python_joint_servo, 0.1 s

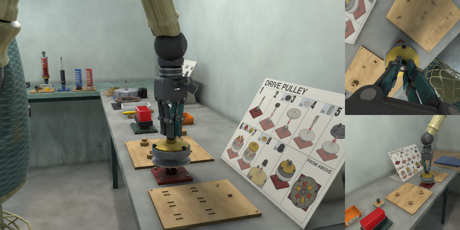R joints 158 14 9 132 -33 -32 116, 539 -220 942, 0 -1 -100, -99 -10 0, 15. Torso joints 560. Camera 122 -948 1186, 49 84 -23, 87 -50 0
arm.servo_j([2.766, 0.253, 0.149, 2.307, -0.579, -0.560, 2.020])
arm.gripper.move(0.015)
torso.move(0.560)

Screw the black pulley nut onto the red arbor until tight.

arm.servo_j([2.771, 0.251, 0.151, 2.308, -0.581, -0.561, 2.018])
arm.gripper.move(0.007)
